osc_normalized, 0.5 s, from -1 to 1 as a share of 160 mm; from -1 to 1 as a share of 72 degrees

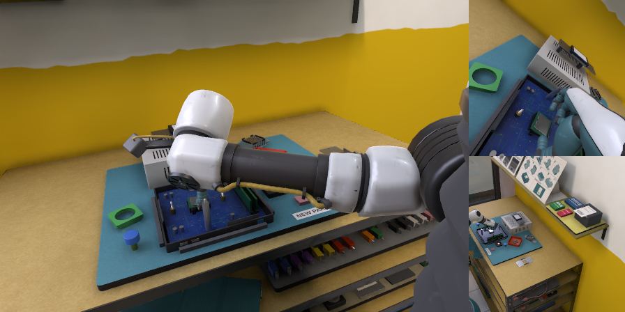R 459 -330 39, 2 -3 -100, 53 -85 3, 30, tips 16 16 107, 16 78 107, 6 44 74, -10 40 66, -21 39 60. Base. Camera 234 118 356, 28 -86 -42, -96 -27 -7

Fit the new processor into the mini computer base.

[0.001, 0.000, -0.088, 0.001, -0.001, -0.022, 0.38, 0.000, 0.000, 0.000, 0.000, 0.000, 0.000, 0.000, 0.000, 0.000, 0.000, 0.000, 0.000, 0.000, 0.000, 0.000, 0.000, 0.000, 0.000]
